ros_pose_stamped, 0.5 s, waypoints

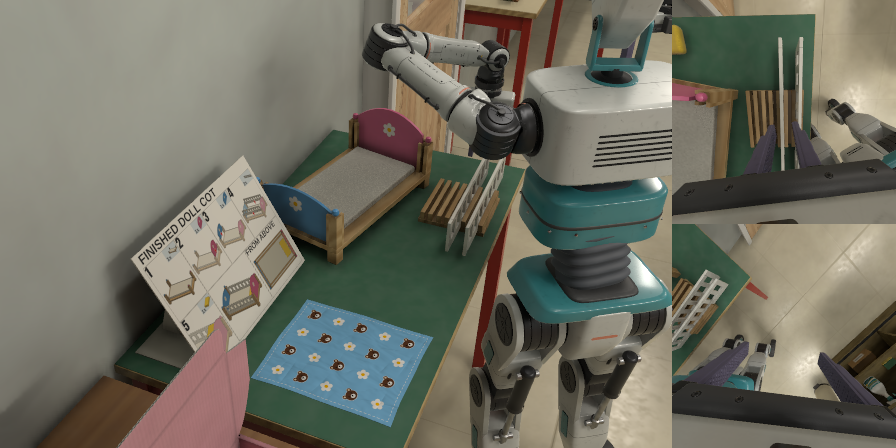R 344 -275 366, 0 0 -100, 0 -100 0, 128. L 372 128 177, 0 1 -100, -45 -89 -1, 30. Base. Camera -1154 786 1103, 80 -15 -58, -18 -98 0
right_pose: {position: {x: 0.3436, y: -0.2753, z: 0.3656}, orientation: {x: 1.000, y: 0.000, z: 0.000, w: 0.001}}
right_gripper: {position: 0.1280}
left_pose: {position: {x: 0.3724, y: 0.1277, z: 0.1767}, orientation: {x: -0.973, y: 0.232, z: 0.003, w: 0.005}}
left_gripper: {position: 0.0304}
base: {forward: 0.0000, left: 0.0000, turn_left: 0.000}

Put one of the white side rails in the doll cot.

right_pose: {position: {x: 0.3438, y: -0.2752, z: 0.3659}, orientation: {x: 1.000, y: 0.000, z: 0.000, w: 0.000}}
left_pose: {position: {x: 0.3812, y: 0.0785, z: 0.1728}, orientation: {x: -0.956, y: 0.292, z: 0.001, w: 0.000}}
